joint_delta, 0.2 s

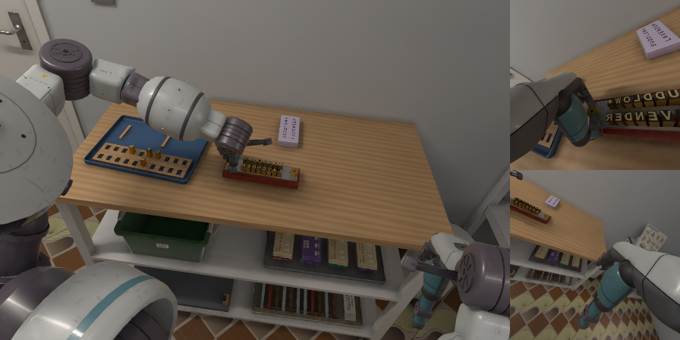R joints 14 64 63 123 80 -100 10, 469 -596 237, 0 0 -100, 100 0 0, 119, tips 21 -13 152, 30 130 154, 6 130 155. L joints 133 18 -109 99 63 -94 125, 779 -14 29, 3 2 -100, -74 -67 -3, 7, tips 25 -40 132, 27 -79 134, 9 -54 82. Torso joints 312. Base. Camera 20 -418 831, 67 27 -69, 43 -90 6

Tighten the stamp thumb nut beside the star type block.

Rt500500500 L505518495526468539450493t502486494i502515493m500500497 B500500500
